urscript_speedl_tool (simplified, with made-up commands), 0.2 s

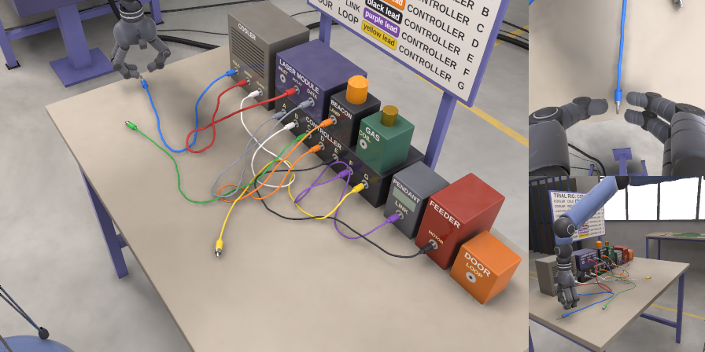R -341 820 1247, -2 100 8, -93 1 -36, 25, tips 0 -25 159, 15 23 160, -15 23 160. Base. Camera 874, 0 70 71, 100 0 0

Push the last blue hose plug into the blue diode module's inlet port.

speedl(in_tool([0.003, 0.006, 0.071, -0.02, 0.00, -0.08]), a=5)
rq_move(213)
set_thumb([0.000, 0.000, 0.000])
set_index([0.000, 0.000, 0.000])
set_middle([0.000, 0.000, 0.000])
set_base([0.000, 0.000, 0.00])
